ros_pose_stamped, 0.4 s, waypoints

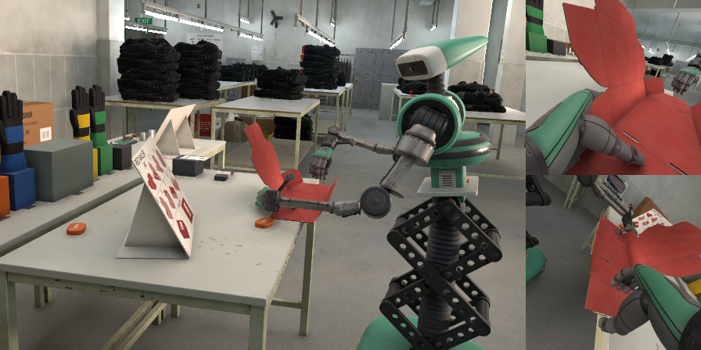R 507 -243 822, 2 21 -98, 5 98 21, 60, tips 15 9 124, 21 85 125, 4 85 125, -12 85 122, -28 87 109. L 549 185 796, -17 -82 -54, -88 37 -29, 96, tips 34 14 122, 21 -105 124, 4 -106 125, -13 -107 122, -29 -104 102. Base. Camera -86 1941 1305, 36 -91 -21, -92 -38 5
right_pose: {position: {x: 0.5065, y: -0.2431, z: 0.8223}, orientation: {x: 0.024, y: 0.994, z: 0.106, w: 0.009}}
right_gripper: {position: 0.0604}
right_thumb: {thumb_x: 0.0147, thumb_y: 0.0092, thumb_z: 0.1245}
right_index: {index_x: 0.0207, index_y: 0.0846, index_z: 0.1253}
right_middle: {middle_x: 0.0039, middle_y: 0.0846, middle_z: 0.1251}
right_ring: {ring_x: -0.0124, ring_y: 0.0853, ring_z: 0.1217}
right_little: {little_x: -0.0278, little_y: 0.0870, little_z: 0.1090}
left_pose: {position: {x: 0.5494, y: 0.1848, z: 0.7965}, orientation: {x: 0.428, y: -0.766, z: 0.364, w: 0.312}}
left_gripper: {position: 0.0960}
left_thumb: {thumb_x: 0.0335, thumb_y: 0.0141, thumb_z: 0.1217}
left_index: {index_x: 0.0208, index_y: -0.1053, index_z: 0.1240}
left_middle: {middle_x: 0.0039, middle_y: -0.1065, middle_z: 0.1252}
left_ring: {ring_x: -0.0126, ring_y: -0.1070, ring_z: 0.1218}
left_little: {little_x: -0.0285, little_y: -0.1044, little_z: 0.1022}
base: {forward: 0.0000, left: 0.0000, turn_left: 0.000}

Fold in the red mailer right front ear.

right_pose: {position: {x: 0.4236, y: -0.2600, z: 0.8208}, orientation: {x: 0.005, y: 0.994, z: 0.106, w: 0.006}}
right_gripper: {position: 0.0603}
right_thumb: {thumb_x: 0.0153, thumb_y: 0.0096, thumb_z: 0.1241}
right_middle: {middle_x: 0.0043, middle_y: 0.0848, middle_z: 0.1260}
right_ring: {ring_x: -0.0125, ring_y: 0.0855, ring_z: 0.1218}
right_little: {little_x: -0.0274, little_y: 0.0873, little_z: 0.1090}
left_pose: {position: {x: 0.5483, y: 0.1823, z: 0.7885}, orientation: {x: 0.425, y: -0.769, z: 0.372, w: 0.301}}
left_thumb: {thumb_x: 0.0182, thumb_y: 0.0106, thumb_z: 0.1226}
left_index: {index_x: 0.0209, index_y: -0.1053, index_z: 0.1240}
left_middle: {middle_x: 0.0038, middle_y: -0.1067, middle_z: 0.1256}
left_ring: {ring_x: -0.0125, ring_y: -0.1068, ring_z: 0.1220}
left_little: {little_x: -0.0285, little_y: -0.1045, little_z: 0.1024}
